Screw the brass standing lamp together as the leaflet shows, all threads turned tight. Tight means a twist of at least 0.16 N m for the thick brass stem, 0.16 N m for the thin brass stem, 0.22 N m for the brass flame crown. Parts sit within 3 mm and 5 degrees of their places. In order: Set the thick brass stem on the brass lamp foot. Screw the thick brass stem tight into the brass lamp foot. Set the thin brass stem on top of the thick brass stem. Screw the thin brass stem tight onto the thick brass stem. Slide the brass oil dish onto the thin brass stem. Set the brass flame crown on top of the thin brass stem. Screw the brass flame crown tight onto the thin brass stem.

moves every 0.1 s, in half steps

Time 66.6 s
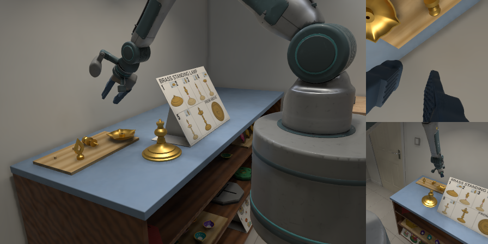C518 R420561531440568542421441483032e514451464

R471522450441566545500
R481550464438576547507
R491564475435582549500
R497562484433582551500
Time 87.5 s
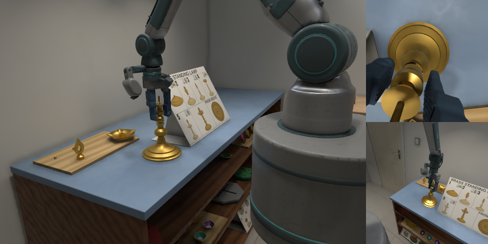C518 R473577499500600500426500432042e523441461

R518498486500382500500
R520498490500382500500
R522496494500382500500
R524498497499382498500
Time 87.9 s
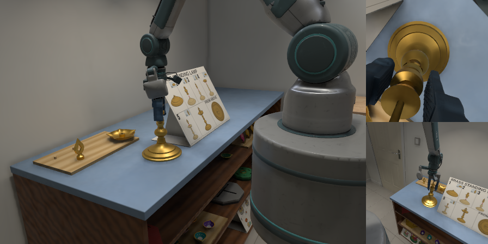C518 R477577498500600500501500400042e525440460

R522498502502382498500
R521498507502382500500
R521496512500382500500
R519496516501382498500
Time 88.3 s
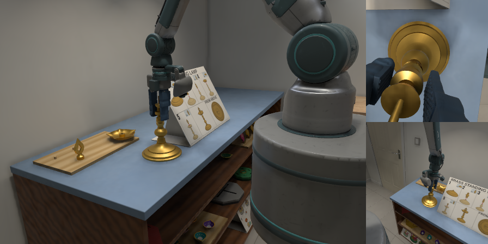C518 R481577499500600500575500434042e527439461

R513498518501382499500
R507498520502382499500
R502498519500384500500
R497498515500392500500
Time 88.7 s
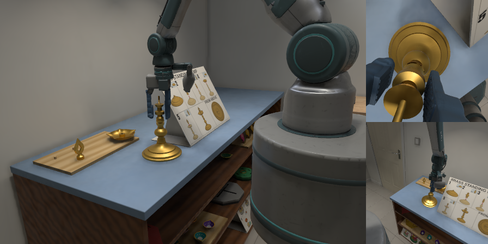C518 R482577503500600500600500502042e528439463

R494498512502406500500
R494498507502442500500
hold
R501498498500496500500
